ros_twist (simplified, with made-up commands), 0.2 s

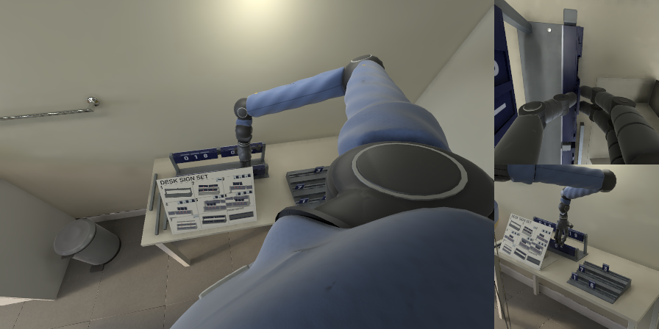R 597 -456 111, -6 5 -100, -85 52 8, 1, tips 0 -11 176, 15 13 178, -15 13 178. Base. Head -41 52. Camera 113 -59 954, 46 -40 -79, -65 -76 0

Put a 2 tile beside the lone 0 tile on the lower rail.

twist: {linear: {x: 0.000, y: 0.000, z: 0.000}, angular: {x: 0.00, y: 0.00, z: 0.00}}
gripper: {position: 0.007}
thumb: {thumb_x: 0.000, thumb_y: -0.016, thumb_z: 0.001}
index: {index_x: 0.000, index_y: 0.020, index_z: 0.002}
middle: {middle_x: 0.000, middle_y: 0.015, middle_z: 0.002}
cmd_vel: {linear: {x: 0.000, y: 0.000}, angular: {z: 0.00}}
head: {pan: 0.00, tilt: 0.00}
